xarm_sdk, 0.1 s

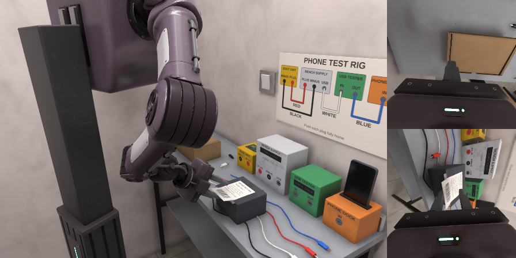R 174 -269 98, 76 -29 -58, 54 -21 82, 36. L 505 184 148, 0 0 -100, -35 -94 0, 0. Base. Camera -369 -681 546, 69 64 -35, 67 -74 -5
right.set_servo_cartesian([173.8, -268.8, 98.2, 125.1, -0.2, 68.9])
right.set_gripper_position(278)
left.set_servo_cartesian([505.2, 184.4, 148.1, 179.8, -0.1, -20.4])
left.set_gripper_position(0)
base.move(0.0, 0.0, 0.0)

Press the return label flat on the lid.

right.set_servo_cartesian([173.6, -268.6, 97.9, 124.7, -0.3, 68.9])
right.set_gripper_position(0)
left.set_servo_cartesian([505.1, 184.3, 148.1, 179.9, -0.1, -20.4])
